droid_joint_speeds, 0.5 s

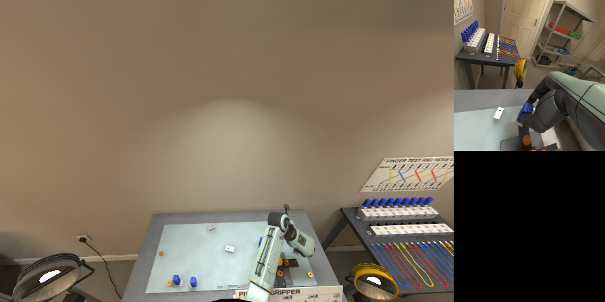R joints 23 11 93 -38 -92 94, 507 -324 224, 23 -12 -97, -46 -89 0, 10, tips 19 36 148, 22 75 150, 8 55 76, -14 51 67. Torso joints 835. Base. Camera 117 6 1070, 80 5 -60, 7 -100 0

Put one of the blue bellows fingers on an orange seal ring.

[-0.12, -0.26, 0.33, 0.16, 0.25, -0.47, 1.00, 0.002, 0.001, 0.000, 0.000, 0.000, 0.000, 0.000, 0.000, 0.000, 0.000, 0.000, 0.000, 0.000, 0.000, 0.000, 0.000]
